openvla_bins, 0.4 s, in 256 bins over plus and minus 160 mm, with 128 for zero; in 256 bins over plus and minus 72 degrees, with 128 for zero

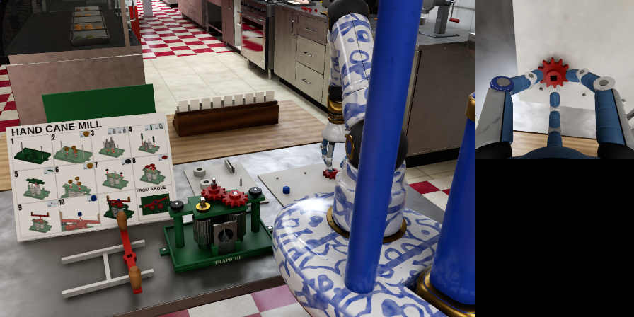R 309 18 1392, 2 90 44, -100 1 1, 40, tips 0 -28 146, 24 14 146, -24 14 147. Base. Camera 689, -1 -90 -44

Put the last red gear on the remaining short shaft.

129 141 136 128 128 128 36 128 135 128 122 124 128 135 124 128 128 128 128
